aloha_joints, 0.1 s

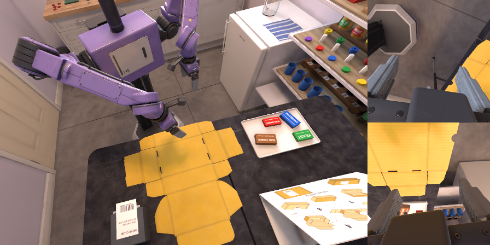R joints 141 14 37 88 1 -63 145, 547 -42 177, 6 37 -93, -99 16 0, 94. L joints 168 23 29 125 -11 -70 143, 383 150 168, 0 0 -100, 99 -17 0, 94. Torso joints 759. Base. Camera 864 -188 760, -45 26 -85, 59 80 -7
[2.928, 0.410, 0.515, 2.174, -0.198, -1.224, 2.504, 1.00, 2.458, 0.251, 0.638, 1.532, 0.017, -1.101, 2.528, 1.00, 0.759, 0.000, 0.000, 0.000]

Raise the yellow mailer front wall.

[2.934, 0.412, 0.515, 2.180, -0.198, -1.223, 2.506, 1.00, 2.464, 0.252, 0.638, 1.540, 0.015, -1.097, 2.530, 1.00, 0.759, 0.036, -0.002, -0.099]
